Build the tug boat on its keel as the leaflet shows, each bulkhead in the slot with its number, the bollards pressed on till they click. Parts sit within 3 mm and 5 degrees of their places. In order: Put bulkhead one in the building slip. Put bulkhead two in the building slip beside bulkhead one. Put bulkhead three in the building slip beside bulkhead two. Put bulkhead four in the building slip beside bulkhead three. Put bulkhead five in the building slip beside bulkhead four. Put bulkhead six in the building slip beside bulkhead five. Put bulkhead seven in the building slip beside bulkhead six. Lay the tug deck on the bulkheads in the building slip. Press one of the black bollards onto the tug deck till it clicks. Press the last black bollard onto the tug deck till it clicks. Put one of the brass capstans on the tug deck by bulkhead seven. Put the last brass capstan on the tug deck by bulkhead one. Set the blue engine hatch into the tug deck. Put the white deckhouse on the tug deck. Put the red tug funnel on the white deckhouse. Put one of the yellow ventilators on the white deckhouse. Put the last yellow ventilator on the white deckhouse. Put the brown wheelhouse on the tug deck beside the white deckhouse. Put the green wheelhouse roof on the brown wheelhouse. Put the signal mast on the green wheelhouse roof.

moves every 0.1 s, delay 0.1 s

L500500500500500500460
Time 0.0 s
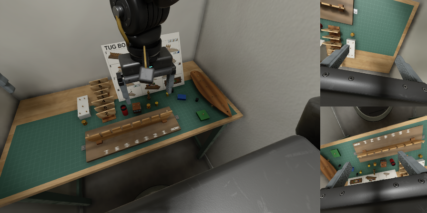C552 R491571316500600500405500468110e548468305 L376569316500600500405500468110e371491254

L506500499499506500460
L515501498498515500460
L524501497497525500460
L532502496497534499460
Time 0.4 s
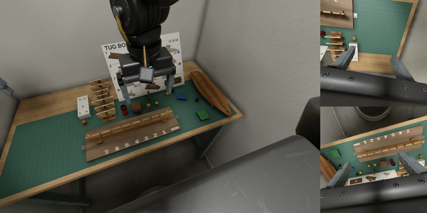C552 R491571316500600500405500468110e548468306 L382569315500600497401499488070e373490256

L535502495496538500460e516489508
L536502495496538501466e520487510
L536502495496539501500e522488511
L536502495496539501500
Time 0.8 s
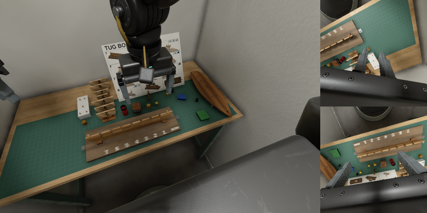C552 R491571316500600500405500468110e548468306 L397570313496600493410499543022e380485260

L535502495496539502500
L535502496497539503500
L535502496497538503500e527488510
L535502496497539504500e529487509
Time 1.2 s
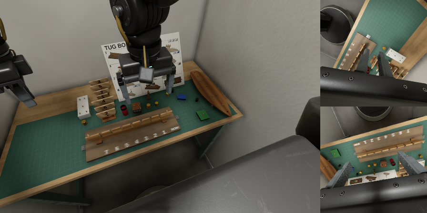C552 R491571316500600500405500468110e548468305 L412571311487599492448500585022e391480264

L535502497498539504500e528489507
L535502498499538504500e526490505
L530502498500534503500e523491504
L524501498500527502500
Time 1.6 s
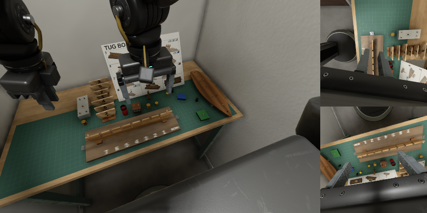C552 R491571316500600500405500468110e547468305 L426572310479598500501500600022e402476267

L515501499500517501500
L506500500
L501500500500501500500
hold
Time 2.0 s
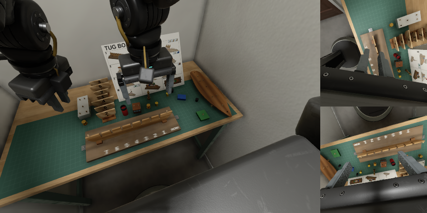C552 R491571316500600500405500468110e548468306 L430573310478597504516500599022e405475267

hold
B500500504
B500500515
B500500530
L498500499 B500500544
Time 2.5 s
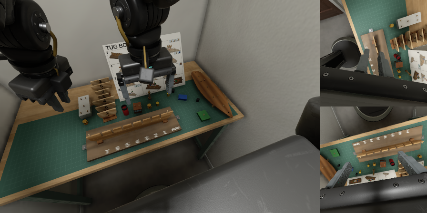C552 R491571316500600500405500468110e546468306 L430572310478597503516500599022e404475266

L497500499 B500500556
R498500499 B500500565
L499500499 B500500571
B500500573
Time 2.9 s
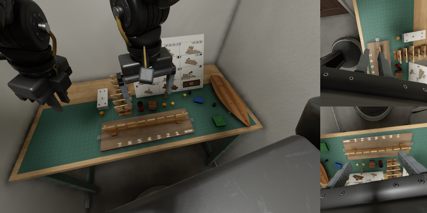C552 R491571316500600500405500468110e545468307 L430573310478597503516500599022e404475264

B500500571
B500500568
B500500562
B500500551
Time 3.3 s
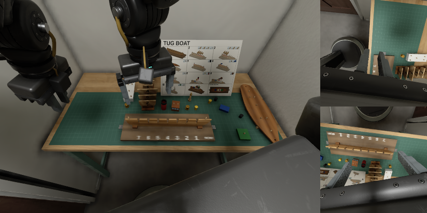C552 R491571316500600500405500468110e546468307 L430573310478598504516500599022e404475265

B500500538
B500500525
L502500501
R502500500 L502500501 B504500494
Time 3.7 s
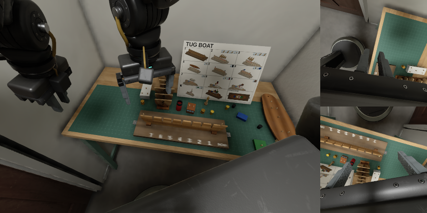C552 R491571316500600500405500468110e548468306 L430573310478598504516500599022e405475267

B511500481
R501500502 L501500502 B520499468
L501501504 B527499456
R501501504 B533498447
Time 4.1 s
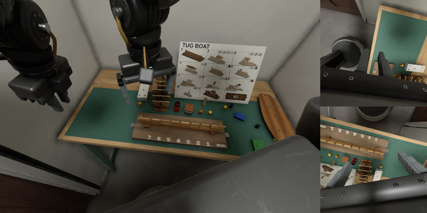C552 R491571316500600500405500468110e549468307 L430572310478597504516500599022e406475272

B539498438
B543497431
B546497426
B547497425
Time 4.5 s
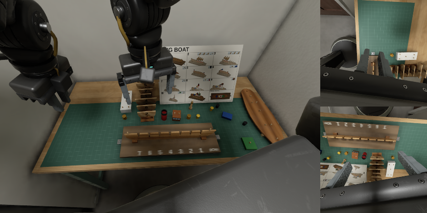C552 R491571316500600500405500468110e550468307 L430573310478598504516500599022e406475273

L501500501 B546497426
R501500500 B544497428
B542497432
B537498441
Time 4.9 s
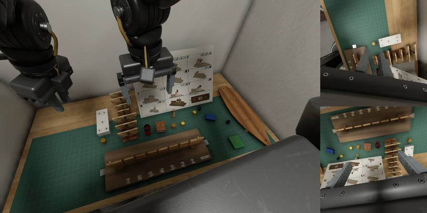C552 R491571316500600500405500468110e550468306 L430573310478598503516500599022e406475272

B532498450
B525499461
B518499472
R499499497 B509499485
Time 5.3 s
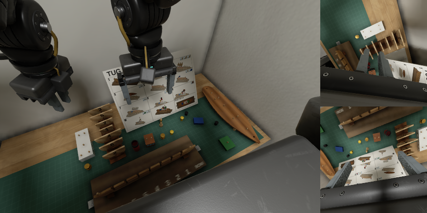C552 R491571316500600499405500468110e548468305 L430573310478597503516500599022e406475268

L499499497 B499499491
R499499497 B487500484
B475500467
R503498497 L503498497 B463501451
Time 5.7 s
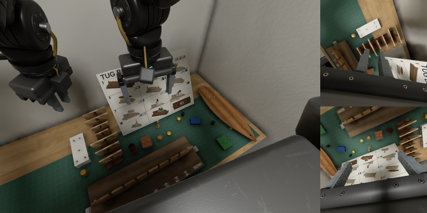C552 R491571316500600499405500468110e550468302 L430573310478598503516500599022e407475266

B454502439
L505498498 B448503431
R502500498 B445503429
B447503432
